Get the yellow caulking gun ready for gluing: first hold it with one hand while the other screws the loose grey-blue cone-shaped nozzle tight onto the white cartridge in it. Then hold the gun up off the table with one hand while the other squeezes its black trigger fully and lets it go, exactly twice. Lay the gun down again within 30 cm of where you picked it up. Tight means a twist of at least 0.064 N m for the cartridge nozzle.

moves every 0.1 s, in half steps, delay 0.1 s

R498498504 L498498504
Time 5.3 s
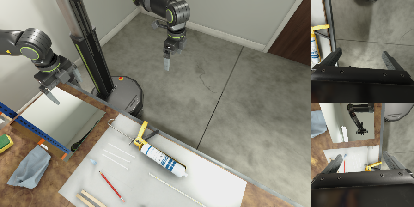C558 R415631344500600500550500587110e343568351 L518636390500600500549500587110e483593455

R498498504
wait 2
L498498506
hold
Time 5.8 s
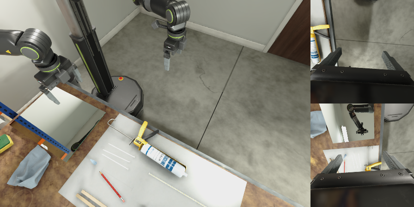C558 R415631345500600500550500587110e343568351 L518636390500600500550500587110e483593455

R498496504500500500460 L500498504500500500466
R506498500498500498460 L496494502498504504500
R516500493496500498473 L488488499493508510500
R529502486492502496500 L480484497489514517500
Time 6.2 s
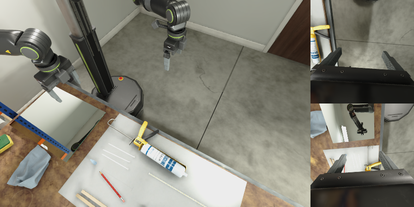C558 R416631344501600500550500587075e344571352 L517635390498600499551502586109e483593455

R537502478490502493500 L476480492485518523500
R542502477490502493500 L474474492482520525500
R544504477490502493500 L474472492482522525500
R542504477488502493500 L474474492481522523500
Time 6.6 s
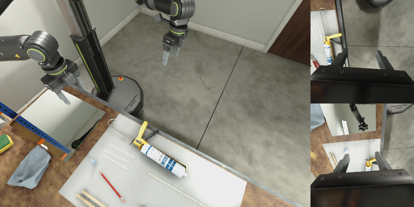C558 R424632339504600494551503586069e349582352 L513631388483598490560518578076e486593456

R542502477488502495500 L474474492480520525500
R541502479490502495500 L472472494480518525500
R543502479490502493500 L476470494479518523500
R544502477490502493500 L478472495477516523500
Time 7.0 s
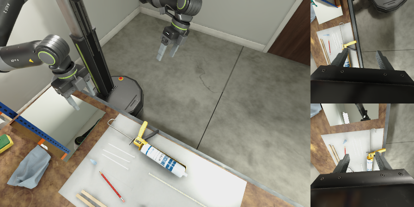C558 R433633334508599487552507585069e359595354 L507626385463591481566540564076e490592457

R541502479490500495500 L478470493475516522500
R541502481490500497500 L482470495473514522500
R543502481492502499500 L484470495473514522500
R543502483494502500500 L486470495473512522500
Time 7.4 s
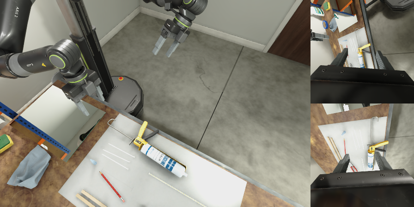C558 R443634328512597480553511584069e369604356 L503619383446578470564562546076e493592460

R543500483494502502500 L490468495473510520500
R543500483494502502500 L492468497471510520500
R543500483494502502500 L494468498469508520500
R543500485496502504500 L498468500469506518500
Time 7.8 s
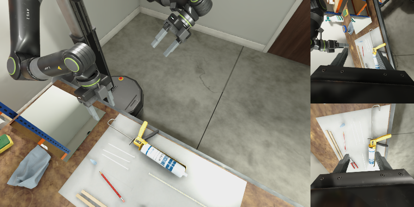C558 R453635324510597476554514583069e383610358 L501613381431561460556579525076e496592462

R543500487496502506500 L500468500467504518500
R543500487496502506500 L504468502467504518500
R543500489498500506500 L508466503467502518500
R543498489497500508500 L510464503467500516500
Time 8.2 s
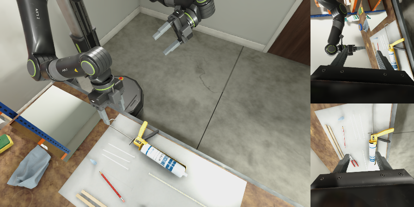C558 R463635320507596474555519581069e398613360 L502606380423540451545589502076e499593465

R541498489497502510500 L514468505467498516500
R543498491499502510500 L516468507467496516500
R543498491499502510500 L519466509467496516500
R543498491497502510500 L523466511467494514500
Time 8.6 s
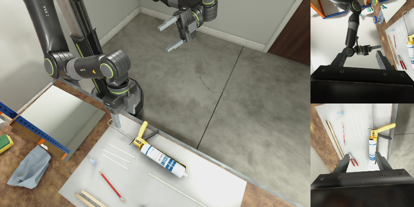C558 R474636316498596473554523581069e416610363 L506598380420514442532592477076e502594469

R543498491497502510500 L527466512465492514500
R543498491499502510500 L529468516465490514500
R543498491499502510500 L533466518467488512500
R543498491499502508500 L535466518469488512500
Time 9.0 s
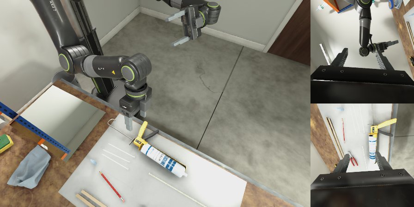C558 R483636314491596473553528580069e427606364 L512592382423492437526587458076e504595471

R543496491499502508500 L537466518467488514500
R537496492499500508500 L533470518471488512500
R528498496498500506500 L523476517479490509500
R514498499498500504500 L511484513488494505500
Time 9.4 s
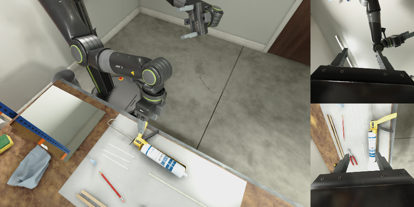C558 R493636311483595473552532579069e442595366 L522586385431469434523576440076e507594473

R504496502
hold
hold
hold
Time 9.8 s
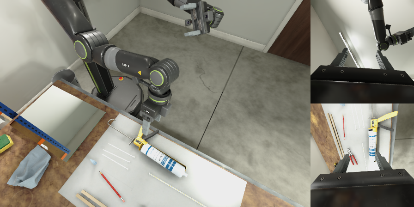C558 R494636310482595473551533579069e443594367 L523585385433465434523574437076e507593473

hold
R498496506
hold
R496494508
hold
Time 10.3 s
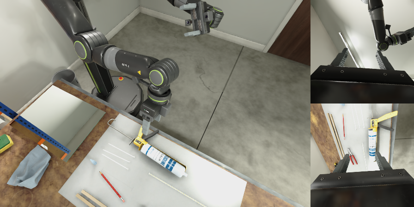C558 R494636310482595472551533579069e443595367 L523585385433465434523575437076e507593473

hold
hold
R498498504 L496498508
R498504504e510498501 L496504508e506490492
R498516506e510510501 L496514508e506502494
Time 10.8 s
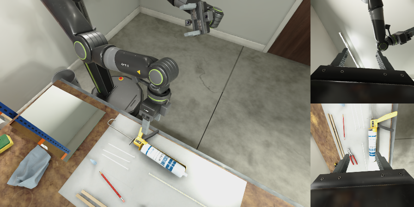C558 R494636311482595472552533579069e443595367 L523585385433465434523575437076e507593473

R498528506e510522501 L494526508e506516494
R498538504e510526501 L496536508e506518492
R498546504e510530501 L496546506e509512489
R498542504e508530501 L496540506e509516491
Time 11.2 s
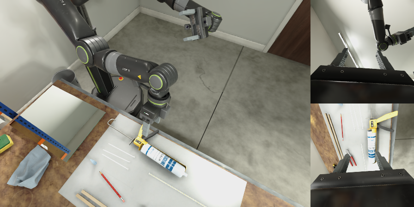C558 R494644311482595473552533579069e443603367 L523593385433465434523575437076e508599472

R498536504e508528501 L494534508e504524494
R498530504e508526499 L493530510e504524496
R498530504e508526499 L493530510e504522494
R498530504e510526499 L494530508e506522494
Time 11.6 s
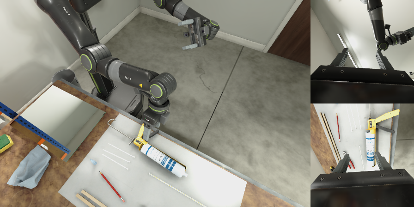C558 R494652311482595473552533579069e443609367 L523600385433465434523574437076e508606472

R498534504e510528501 L494534506e506520492
R498534504e508528501 L494534506e506522492
R498534504e508528501 L496532508e506524494
R498532504e508528499 L496532508e506526496
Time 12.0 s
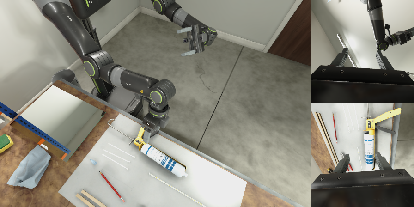C558 R494661311482595473552533579069e443619367 L523609385433465434523575437076e508615472

R498534504e508530501 L494534508e506526494
R498534504e508528501 L494532508e504526494
R498532504e508526501 L494530508e504524496
R498532504e508526501 L496532508e506520494
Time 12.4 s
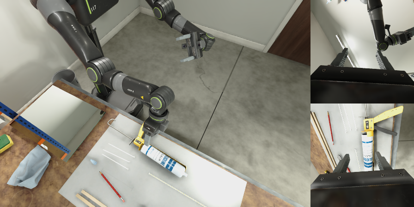C558 R494668311482595472552533579069e443625367 L523617385433465434523575437076e508622472

R498534504e508528501 L496534508e506522494
R498532504e508528501 L496530508e504526496
R498532504e508528501 L494530508e504526496
R498532504e508526501 L494532508e504522494
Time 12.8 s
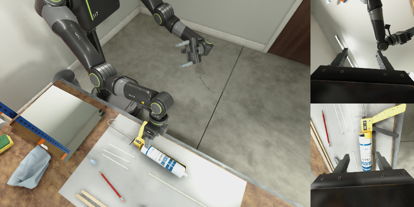C558 R494677311482595473551533579069e443635367 L523625385433465434523575437076e508632472

R498532504e508526501 L494530508e506520494
R498526504e508524499 L496526506e506522494
R498518504e508524497 L496518506e504530498
R498508502e508512499 L496506508e504518498
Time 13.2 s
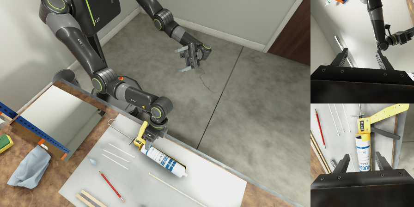C558 R494683311482595473551533579069e443641367 L523632385433465434523575437076e508637472

Le504500496
hold
hold
hold
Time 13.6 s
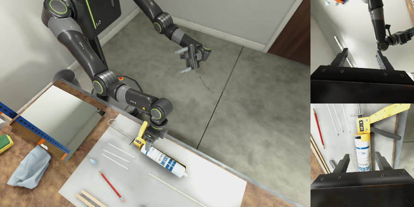C558 R494684311483595472552533579069e443643367 L523633386433465434523575437076e507642473

R496518498
R495536492 L496498506
R493550488
R491552485500498500500
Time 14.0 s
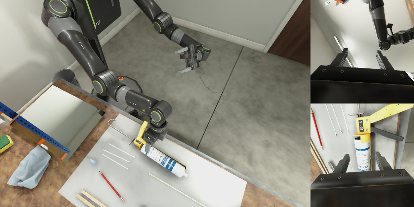C558 R494690309482595473552533579069e443643367 L523633386433465434523575437076e507641473

R491546489
R492532494
R492522497
R494514500
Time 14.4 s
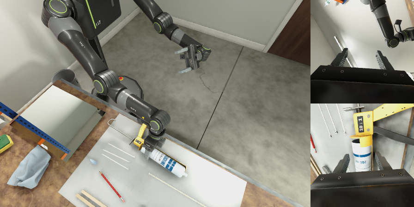C558 R492700306482595473551532580069e444642367 L523633385433465434523575437076e507642473

R496506502
hold
hold
R496496506500500500460
R496496506500500500460
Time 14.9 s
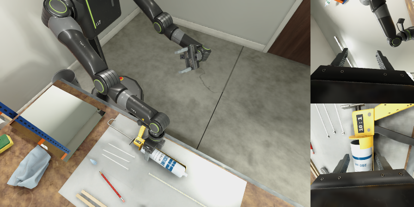C558 R492702305482595473551532580069e444641367 L523633386433465434523575437076e507642473

R496496506500500500460
hold
hold
R496496504500500500460
R496496504500500500460
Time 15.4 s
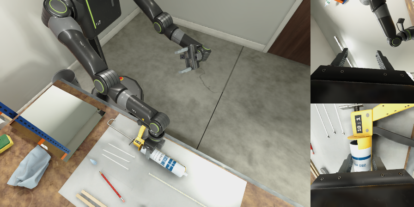C558 R492702305482595473551532580050e444641367 L523633386433465434523575437076e507642473

R496496504500500500460
R496496504500500500460
hold
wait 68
R495474510508500495500
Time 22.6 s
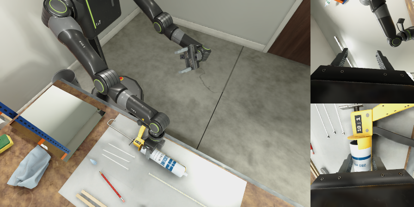C558 R492702305482595473551532580050e445641367 L523633386433465434523575437076e507641473

R497450516515500489500
R503424520519500481500
R510414527523498477500
R524416530520496473500
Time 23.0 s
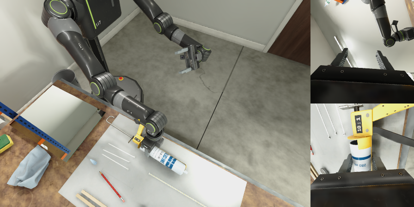C558 R492694308489598483553520582050e440643363 L523633385433465434523575437076e507642473

R538426534516496469500 L496496508
R546434537512496467500
R548436539512494465500
R545436543512492465500
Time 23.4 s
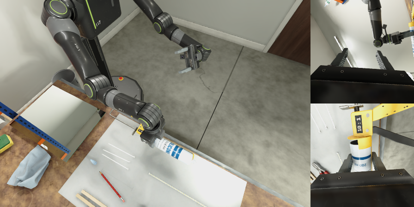C558 R501678315515599496552496585050e434642359 L523633385433465434523575437076e507642473

R541436545512492467500
R539438551512492467500
R537438554514492467500
R533438556516490469500
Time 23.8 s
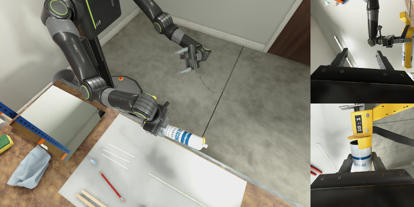C558 R510666325539592507543476587050e431643358 L523633385433465434523575437076e507642473

R528440560516490469500
R522442566516488469500
R516444569516486469500
R510444571518486471500
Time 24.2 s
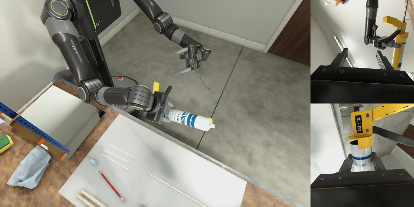C558 R515656335555581519531459586050e428645357 L523633385433465434523575437076e507642473

R505446574520486471500
R499446578520484473500
R493448580520482475500
R485450581522482475500
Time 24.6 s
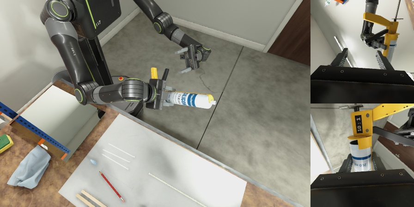C558 R517646351567565535512444582050e423649358 L523633385433465434523575437076e507642473

R477452583524480475500
R469454584523478477500
R467454584521480481500
R469462570517484485500
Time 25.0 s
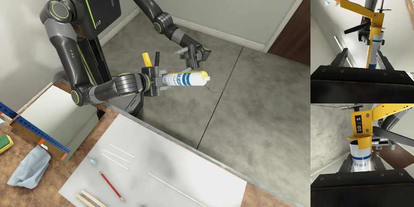C558 R512637368570546555490431572050e417654359 L523633385433465434523575437076e507641473

R477472551513486489500
R488482527508492493500
hold
hold
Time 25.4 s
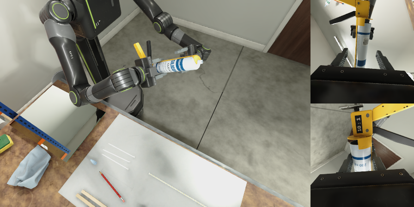C558 R507632379568535565478426563050e414656360 L523633385433465434523575437076e507641473

hold
R498494506
hold
hold
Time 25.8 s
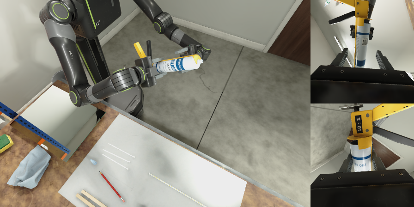C558 R507632379568534565477426563050e414657360 L523633385433465434523575437076e507641473

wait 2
L492496505
L478488493498502498500
L463482480
L450474465
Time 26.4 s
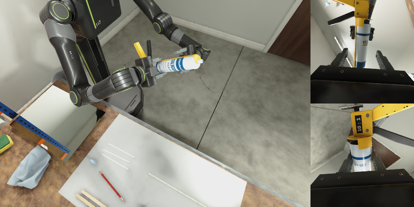C558 R508632379568535565477426563050e414657360 L521632383432465435523574437076e507641472

L443472458
L448472463
L460478471
L473484482
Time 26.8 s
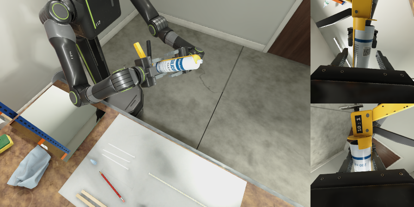C558 R507632379568534565477426563050e414657360 L510627374432465435523574437076e501643467

L480488493
L490492499
L494496504
hold
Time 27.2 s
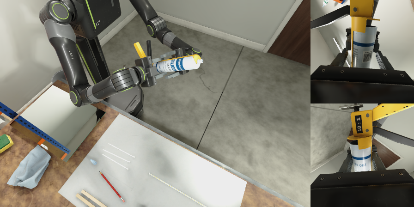C558 R507632379568534565477426563050e414657360 L507625371432465435523574437076e498642465

L496498506500502500460
L498498506500502500460
L498496506500500500460
hold
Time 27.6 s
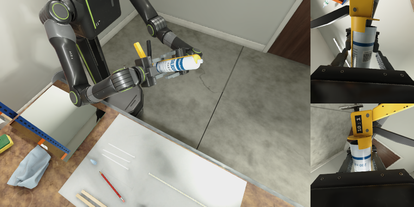C558 R507632379568534565477426563050e414657360 L507626371432465436522574437076e499641465

hold
hold
hold
L496496506498500500460
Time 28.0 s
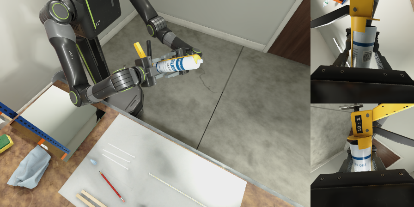C558 R507632379568534565477426563050e414657360 L507626371432465436522574437055e499642465

L496496506498500500460
L498498506500500500460
L498498506500500500460
L498498506500498500460
hold
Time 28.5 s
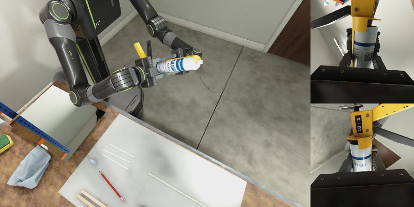C558 R507632379568535564478426563050e414657360 L507625371432465436522574436050e499641465

hold
hold
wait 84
R498498504500500500500
hold
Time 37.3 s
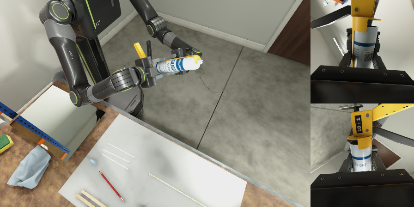C558 R507632379568535565478426563050e414657360 L507625371432465436522574436050e499642465

hold
hold
R498498504
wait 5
L496494506500500500500
hold
hold
R498498504500500500522
hold
hold
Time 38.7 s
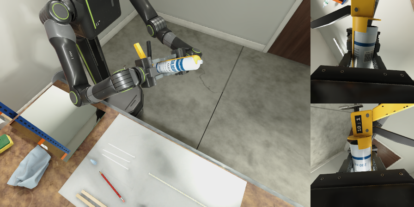C558 R507632379568535565477426563050e414657360 L507626371432465436523574437050e499642465

hold
hold
hold
hold
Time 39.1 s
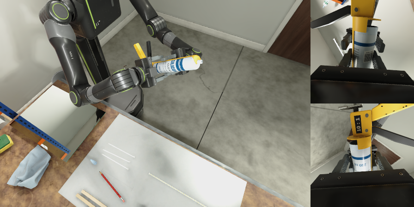C558 R507632379568535565477426563072e414657360 L507626371432466436523574436050e499642465

hold
R492492497
R475480480
R456472463500500500468
R439472444496500500500
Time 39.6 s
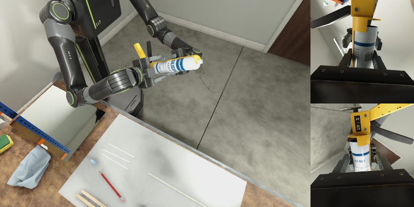C558 R504630375568535565478426563072e411655358 L507626371432465436523574436050e499642465

R440484432490500499500
R456510429478502503500
R472532430468504504500 L500498504500498498500
R478544432464502506500 L504506500499492492500
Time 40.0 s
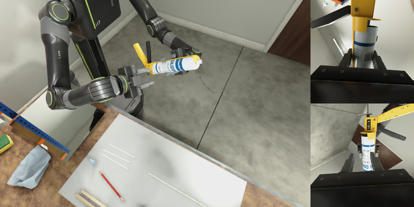C558 R493630360568543559479434572040e398645348 L507626371432466435523574436050e499642465

R476546432465502508500 L506514494495488486500
R470546434465500510500 L509520491493484480500
R464548434465498512500 L511522489494480476500
R458548435465498512500 L513524491496478474500
